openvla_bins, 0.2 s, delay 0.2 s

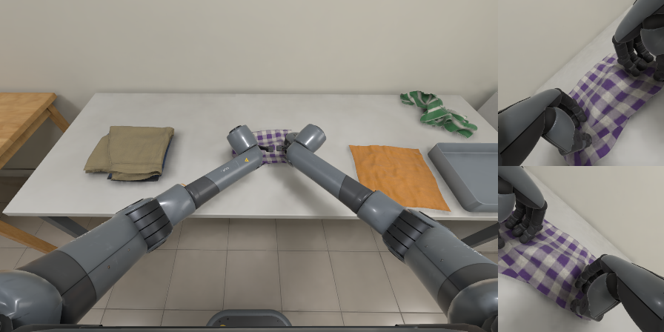R 161 -46 861, 0 60 80, -5 -80 60, 21, tips 17 28 124, 25 65 125, 6 65 125, -14 66 121. L -2 -45 858, -2 60 80, -5 80 -60, 21, tips 17 -28 124, 25 -66 124, 6 -66 124, -14 -66 121. Base. Head 0 52. Camera 1465, 0 -62 -78

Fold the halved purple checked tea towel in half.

128 136 123 128 128 128 61 128 127 128 128 128 128 128 128 128 128 128 128 127 135 122 128 128 128 58 128 128 128 128 128 128 128 128 128 128 128 128 128 128 128 128 128
